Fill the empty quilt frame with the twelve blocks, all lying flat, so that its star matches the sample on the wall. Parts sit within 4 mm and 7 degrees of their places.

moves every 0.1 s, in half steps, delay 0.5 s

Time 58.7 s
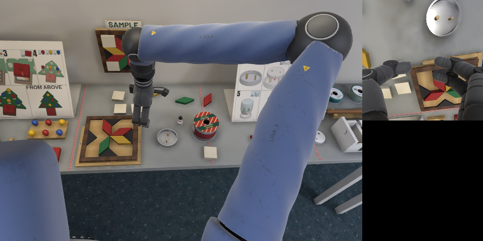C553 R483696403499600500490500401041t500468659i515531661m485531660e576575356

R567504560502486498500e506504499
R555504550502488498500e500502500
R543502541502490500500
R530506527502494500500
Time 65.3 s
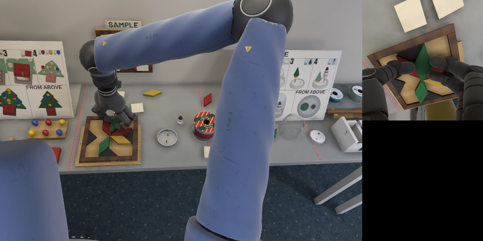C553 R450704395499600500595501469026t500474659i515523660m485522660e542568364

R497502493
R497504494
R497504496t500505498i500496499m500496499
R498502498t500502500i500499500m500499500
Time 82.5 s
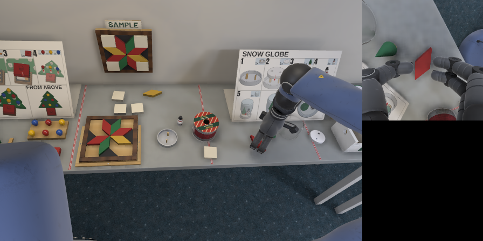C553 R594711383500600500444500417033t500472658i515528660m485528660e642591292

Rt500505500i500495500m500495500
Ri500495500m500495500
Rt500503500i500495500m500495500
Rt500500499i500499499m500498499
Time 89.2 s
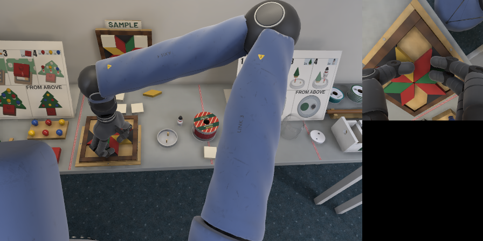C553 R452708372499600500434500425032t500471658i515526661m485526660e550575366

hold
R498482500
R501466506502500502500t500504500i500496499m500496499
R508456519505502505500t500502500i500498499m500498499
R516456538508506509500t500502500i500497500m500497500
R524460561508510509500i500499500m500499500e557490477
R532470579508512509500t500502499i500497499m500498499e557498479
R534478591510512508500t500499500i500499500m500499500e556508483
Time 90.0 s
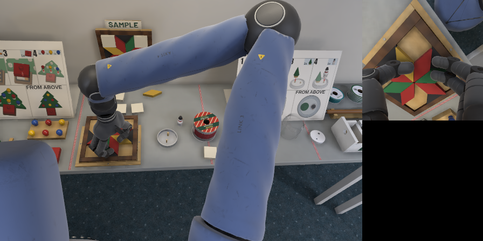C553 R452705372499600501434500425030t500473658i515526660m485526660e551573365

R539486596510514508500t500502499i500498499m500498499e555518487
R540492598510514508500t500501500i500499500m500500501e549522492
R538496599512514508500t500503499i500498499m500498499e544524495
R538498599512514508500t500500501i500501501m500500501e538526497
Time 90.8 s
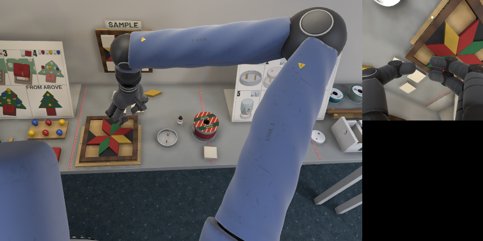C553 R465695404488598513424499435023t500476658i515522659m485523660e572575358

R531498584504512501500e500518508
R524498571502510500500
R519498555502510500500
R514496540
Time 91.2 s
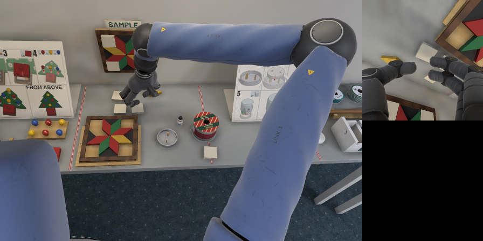C553 R474695425484596522417499444024t500477659i515522660m485523660e578579357

R509498527502504500500
R505498513
hold
hold
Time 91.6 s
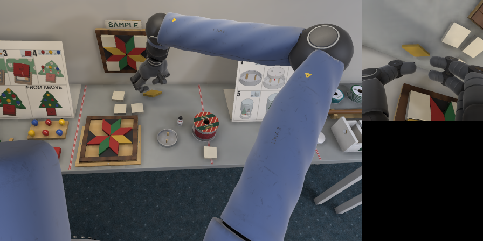C553 R482695444485596525413499451024t500476659i515522660m485523660e577582359

hold
hold
R495512497t500504500i500496500m500495500
R493528495t500505500i500495500
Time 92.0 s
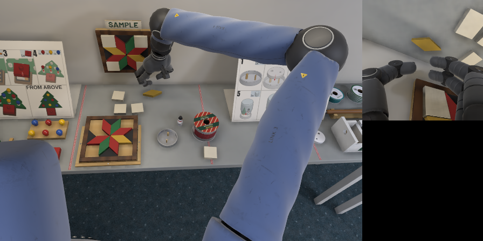C553 R484695448486596526412499453024t500476659i515522660m485523660e577583360

R495542495i500495500m500495500e498524513
R495546495t500503500i500495500m500495500e498524513
R495542495t500503500i500495500m500495500
R497536496t500503500
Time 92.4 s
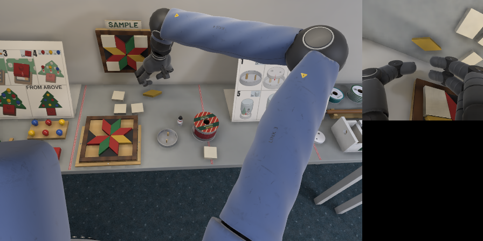C553 R484695448486596526412500453023t500477659i515522660m485522660e577584360

R498522498502500500500t500499500i500499500m500499500
R498514498t500501499i500498499m500498499
R498508498t500502500i500499500m500499500
R498504498t500502499i500498499m500498499
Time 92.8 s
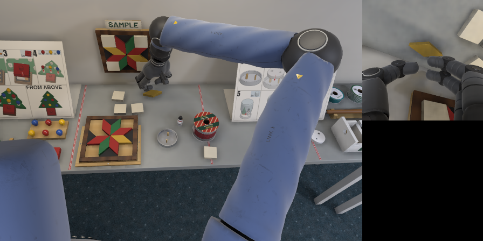C553 R483706447486596526412500453011t500482659i515515660m485515660e576588362

Rt500503499i500497499m500497499
Rt500501500i500501501m500501500
hold
hold
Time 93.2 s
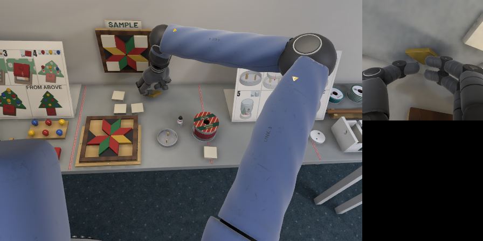C553 R483710447486595526412500453008t500483658i515513660m485513660e576591363

R499500494i500503502
R502500489
R504500481
R505500473i500503502
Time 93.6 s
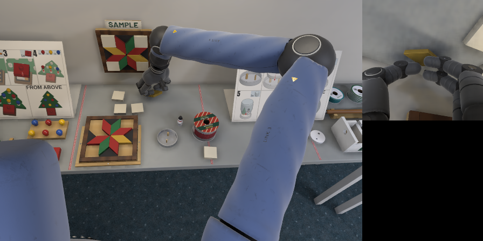C553 R483710447486595526412500453004t500486658i515511659m485513660e576591364

R507500464
R508500460i500503502
R508502460e520498488
R508502460i500503502e518496488
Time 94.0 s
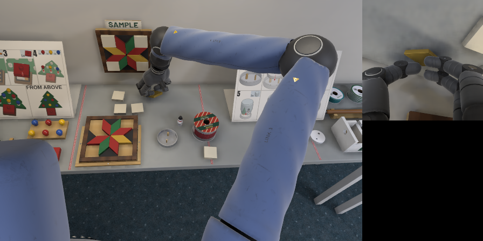C553 R483710445486595526412500453005t500486658i515512659m485513660e578591363

R509500464i500503503
R508500468i500504503
R504502477
R501502484
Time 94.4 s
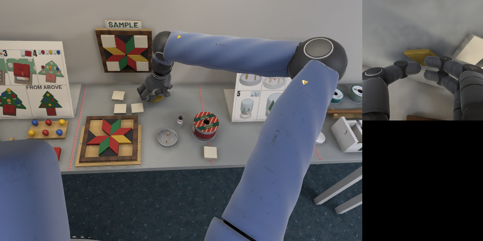C553 R485710436486595527412500453005t500486658i515512659m485513660e582590360

Ri500504503
hold
Ri500504504
hold
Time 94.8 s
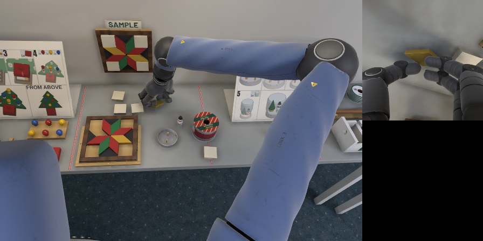C553 R487710431486595527412500453005t500486658i515513659m485513660e586589358

R499498496
R499486496498498498500
R500470498495496497500t500496500i500508503m500504500
R498452498493484495500t500487500i500514499m500513500
R498444498488470492500t500483500i500515497m500517500e476458492
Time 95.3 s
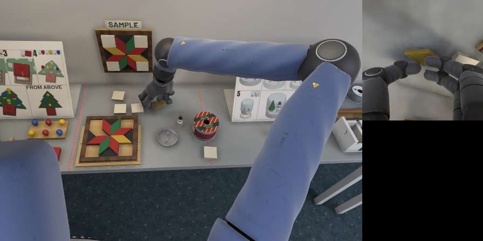C553 R487710430486595526412500453005t500486658i515513660m485513660e586589357

R498450498487456488500
R497464496487444488500i500505499
R497478494489436488500
R497488494491434485500e443464511
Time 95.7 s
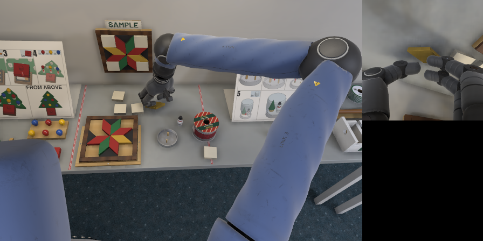C553 R487703430486597521416500446022t500477658i515524662m485521660e585586356

R497494494493432483500e433460511
R495496493493432483500
R495500495495438487500
R497502494498444490500
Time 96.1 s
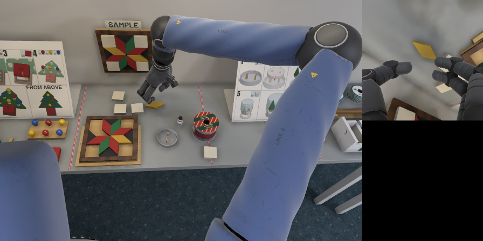C553 R487697429488599509441500419041t500468658i515531660m485531660e578577356

R501502494501452494500e467480500
R499504494502462498500
R497508496502474498500
R497510496500482500500
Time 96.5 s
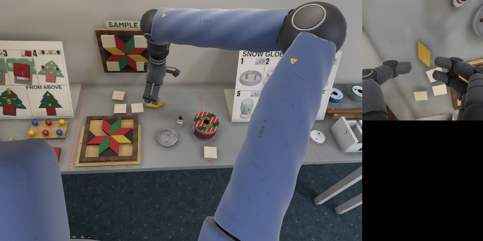C553 R487697428497600500487500401041t500468658i515531660m485531660e564569358

R498506498500490500500
hold
hold
hold
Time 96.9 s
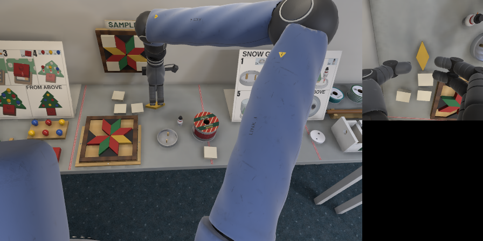C553 R487699427500600500518500402041t500468658i515531660m485531660e560565357

hold
R496510499
R495524497
R495536497
R498540498t500503500i500497500m500497500
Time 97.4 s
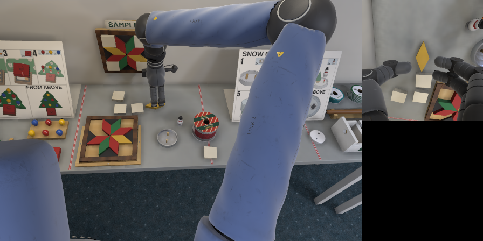C553 R487699427500600500521500402041t500468658i515531660m485531660e559566358

R498538498i500498500m500498500
R498530498i500497500m500497500
R497520496t500502500i500499500m500499500
R498510498t500501500i500499500m500499500
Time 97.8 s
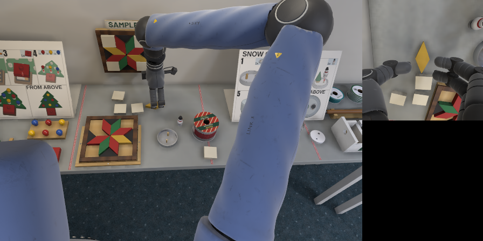C553 R487704427500600500521500402041t500468658i515531660m485531660e559569359

R498504498i500498500m500498500
R498500498t500499500i500499500m500499500e496502503
Rt500499500e496500501
Rt500503500i500496500m500496500
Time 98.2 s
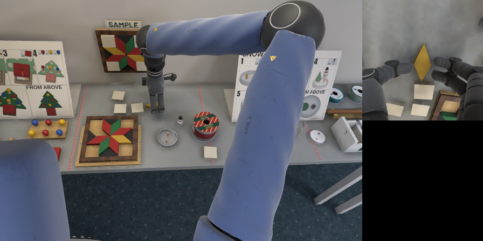C553 R487711427500600500521500402035t500471658i515528660m485528660e559573362

R498498498500502500500t500510500i500495500m500495500
Rt500505500i500495500m500495500
Rt500503500i500495500m500495500
Rt500499499i500498499m500498499
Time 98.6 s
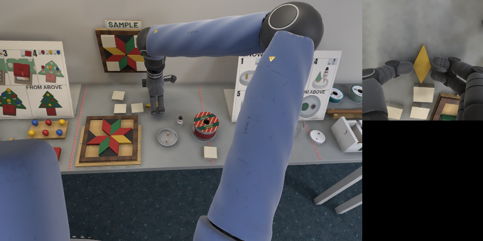C553 R487712427500600500521500402034t500471658i515527660m485527660e559573362

Rt500502497i500498498m500498498
Rt500504497i500497498m500497498
hold
Rt500506498i500495499m500496499
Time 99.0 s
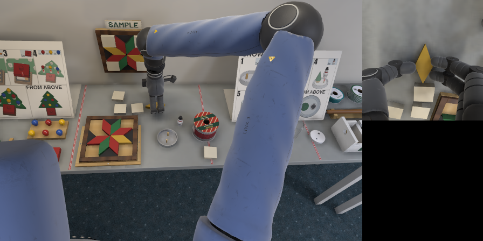C553 R487712427500600500520500402026t500475659i515523661m485523661e559573362

hold
Rm500495499
Ri500495498m500495498
hold
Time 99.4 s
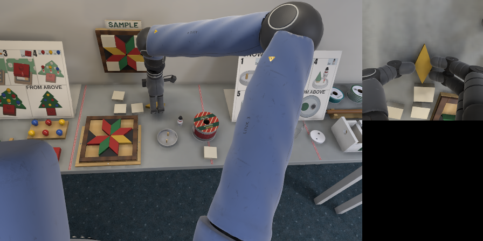C553 R487712427500600500520500402026t500475658i515523660m485523660e559573362

R498494498
R498482498
R495466497
R483452487500504500500
R469446478500508500500
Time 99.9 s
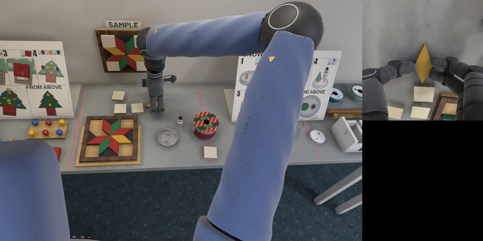C553 R487712427500600500520500402026t500475659i515523661m485523660e559573362

R452450463500514498500
R433458450500518498500e473480497
R421472440500520500500e466488503
R416482437500524500500e465496509
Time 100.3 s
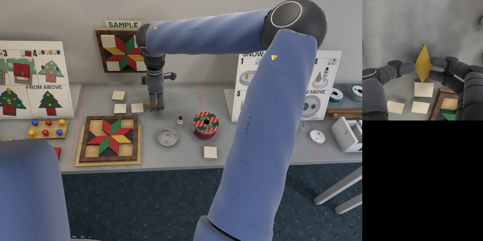C553 R484705425500600500518500402026t500475659i515523661m485523660e559570360

R414490433498524500500e462504514
R411496432498524500500e456508517
R412500434498524500500e455512519
R414502433498524500500e451514520
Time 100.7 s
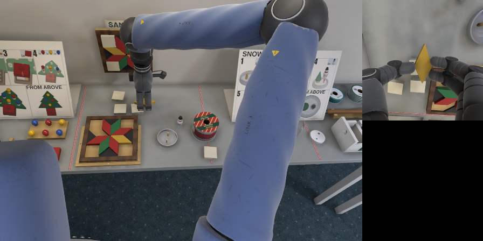C553 R472697416500600501507501400026t500475659i515523661m485523660e554565359

R419508438500522500500e451518520
R428512443500520500500e455520519
R440516455498516502500e461522518
R452520464498512502500
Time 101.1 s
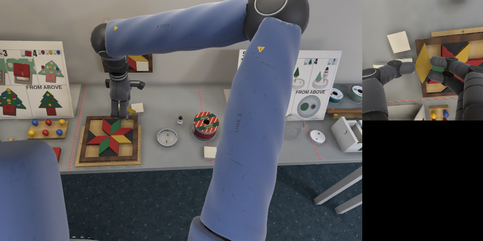C553 R454696402500600501488501401026t500475659i515523661m485523660e545565361

R471524477500508500500
R483522487500504500500
R493512493
hold
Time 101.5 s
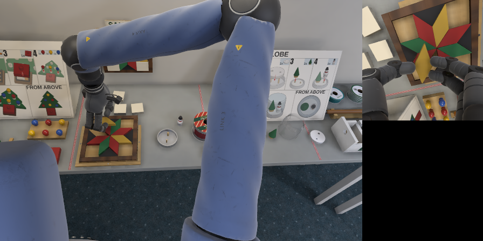C553 R438699390500600500473501404026t500475659i515523661m485523660e534568365

hold
hold
hold
R498502498
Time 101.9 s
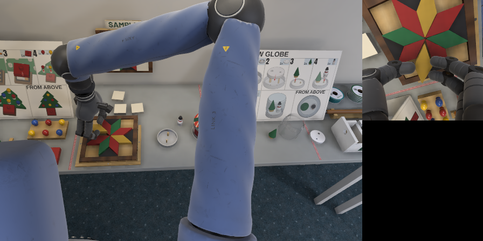C553 R434704387500600500469500405026t500475659i515523661m485523660e530571367

R498508498
R500510498
R500510498
R502508498
R504506497
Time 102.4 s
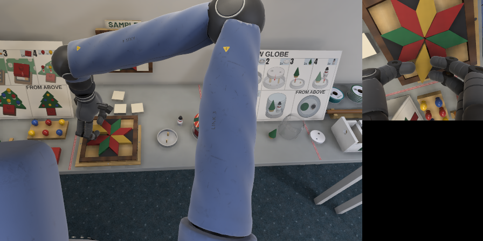C553 R434704387500600500469500405026t500475659i515523661m485523660e531572367

R506504497
R505502495
R502502498
R498502498t500504498i500496498m500496498
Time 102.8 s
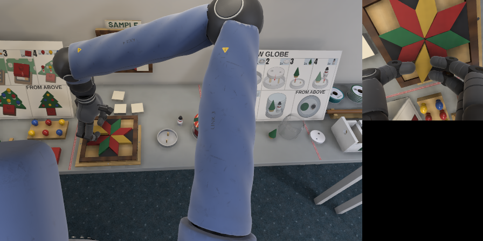C553 R434706387500600500469500405026t500475659i515523661m485523660e531573368

R498502498t500501499i500499499m500499499
Rt500499500i500501500m500501500
Rt500498500i500503500m500503500
Rt500497500i500504500m500504500
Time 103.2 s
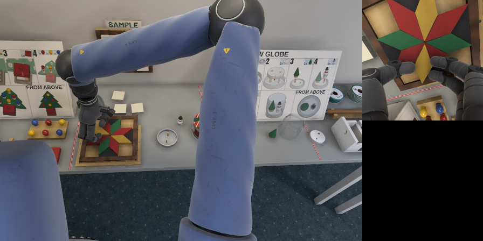C553 R436707386500600500469500405026t500475659i515523661m485523660e532574369

hold
Rt500499500
hold
hold
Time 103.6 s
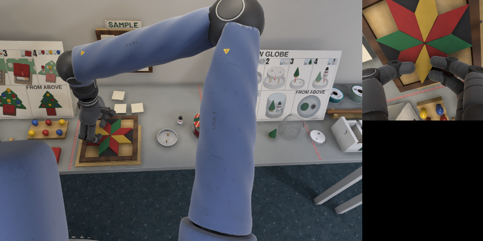C553 R436708386500600500469500405028t500474659i515524660m485524660e532574369

hold
R498482500500502500500
R499466506500506500500t500496500i500503500m500504500
R502458522500518500500t500490503i500510503m500510503
R508458539500530500500e509488492
R512464559500546500500i500506502
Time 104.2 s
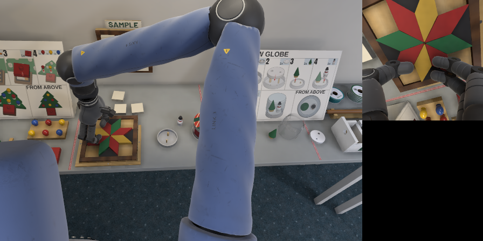C553 R436708386500600500469500405033t500472659i515527660m485527660e532574369

R513474577500558500500
R515486585500564498500
R515492589500568498500e497526515
R515496587502568500500e495528515
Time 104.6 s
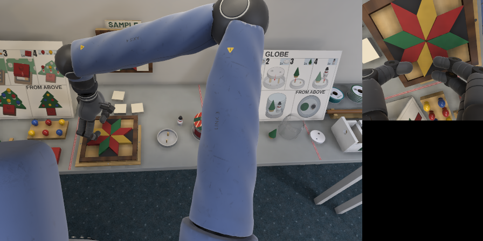C553 R436701390500600500460500408045t500465660i515533662m485533662e534571367

R517498586502568500500e493532516
R516500580502562498500
R513502575502556500500
R510504561504548499500e482514510
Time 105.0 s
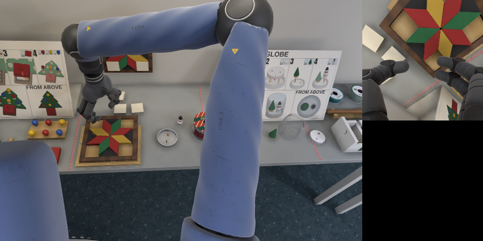C553 R440697407500600499425499434052t500462662i515536663m485536663e535575369

R508506549502538500500e474496501
R503506534502526500500e478500502
R502508522502518500500
R502506510502510500500
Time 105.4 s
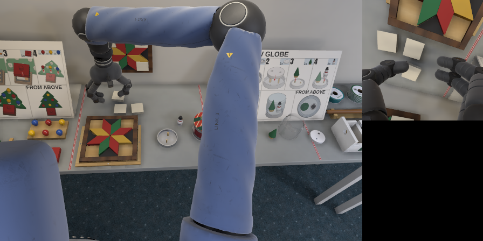C553 R444696425500600499403499477052t500462662i515536663m485536663e534581372

hold
hold
hold
hold
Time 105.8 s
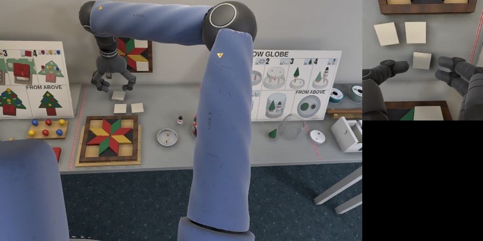C553 R446699436500600499400500504052t500462662i515536663m485536663e530582372

hold
R497512496
R497526496
R497536496
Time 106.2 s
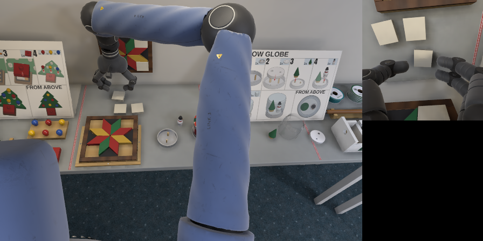C553 R446699436500600500400500506052t500462662i515536663m485536663e530582373

R497538496t500502497i500498497m500498497
R497536494t500503498i500499500m500499500
R497530496t500501498i500501500
R498520498t500502499i500499500m500499500
